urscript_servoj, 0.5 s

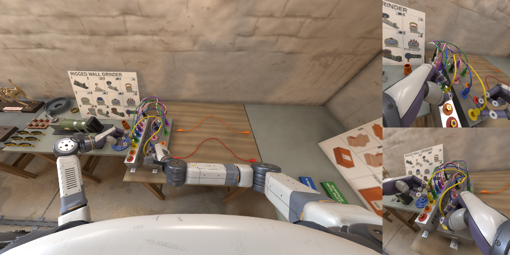R joints 36 11 -86 108 -12 -60 120, 393 205 101, 6 76 -64, 100 -3 5, 0, tips 19 36 124, 17 54 125, 7 45 63, -10 42 56, -22 41 51. L joints -1 19 29 104 75 -84 1, 462 302 127, -1 -79 -61, -100 4 -4, 8, tips 15 -30 124, 15 -63 125, 6 -44 74, -10 -40 66, -21 -39 59. Torso joints 810. Base. Head 0 52. Camera 123 -1 655, 62 0 -78, 0 -100 0
servoj([0.6355, 0.1844, -1.4952, 1.8784, -0.2094, -1.0438, 2.0931]) # right
rq_move(255) # right
set_thumb([0.019, 0.036, 0.124]) # right
set_index([0.017, 0.054, 0.125]) # right
set_middle([0.007, 0.045, 0.063]) # right
set_ring([-0.010, 0.042, 0.056]) # right
set_little([-0.022, 0.041, 0.051]) # right
servoj([-0.0117, 0.3242, 0.5044, 1.8097, 1.3059, -1.4734, 0.0179]) # left
rq_move(234) # left
set_thumb([0.015, -0.030, 0.124]) # left
set_index([0.015, -0.063, 0.125]) # left
set_middle([0.006, -0.044, 0.074]) # left
set_ring([-0.010, -0.040, 0.066]) # left
set_little([-0.021, -0.039, 0.059]) # left
set_torso([0.810])
set_base([0.000, 0.000, 0.0000])
set_head([0.0001, 0.9006])

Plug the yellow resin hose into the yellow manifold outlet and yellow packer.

servoj([0.6156, 0.1838, -1.5063, 1.8388, -0.2218, -1.0227, 2.0982]) # right
set_thumb([0.016, 0.045, 0.122]) # right
set_index([0.018, 0.044, 0.122]) # right
set_ring([-0.011, 0.042, 0.057]) # right
set_little([-0.021, 0.041, 0.051]) # right
servoj([-0.0083, 0.3232, 0.5001, 1.8049, 1.3033, -1.4713, 0.0181]) # left
rq_move(255) # left
set_thumb([0.015, -0.039, 0.124]) # left
set_index([0.016, -0.054, 0.125]) # left
set_torso([0.809])
set_base([0.000, 0.000, -0.0002])
set_head([-0.0021, 0.9005])
